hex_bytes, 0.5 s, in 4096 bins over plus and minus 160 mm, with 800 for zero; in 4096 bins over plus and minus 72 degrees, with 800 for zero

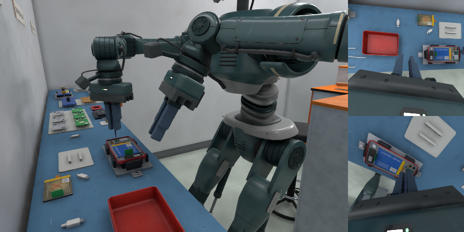R -174 203 621, 0 100 1, -93 0 36, 9. L -37 155 424, -49 87 -11, -25 -1 97, 16. Base. Camera 290, -1 28 96, 100 2 0

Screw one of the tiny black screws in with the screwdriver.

8007FE8448057FF9B3FFF800800800800800800DBA800800800
